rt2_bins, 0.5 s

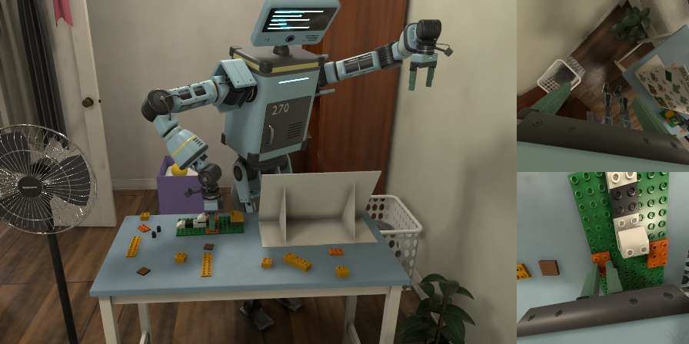R 210 -495 29, 0 0 -100, -83 55 0, 13. L 530 283 511, 0 0 -100, 0 -100 0, 110. Base. Camera 1421 -1270 828, -71 59 -38, 64 77 0

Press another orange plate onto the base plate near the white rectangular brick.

0 129 128 132 128 128 128 225 128 128 128 128 128 128 0 128 128 128
